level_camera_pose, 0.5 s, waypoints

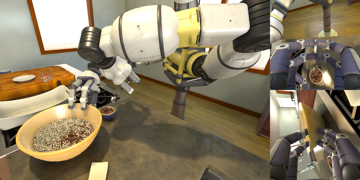R -256 366 545, -3 38 -93, 4 93 38, 26, tips 29 -30 234, 29 22 234, -29 20 234, -29 -25 234. L -35 284 692, 31 67 67, 74 28 -61, 5, tips 29 16 210, 29 -14 211, -29 -12 211, -29 13 211. Camera 466, 1 43 90, 100 -3 0
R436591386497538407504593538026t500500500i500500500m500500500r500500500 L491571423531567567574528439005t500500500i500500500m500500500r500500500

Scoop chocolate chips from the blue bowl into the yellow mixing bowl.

R436591386497536407504593536011t500504499i500495498m500495498r500508497 L488577418537560571574527439000t500490494i500517491m500516490r500485491
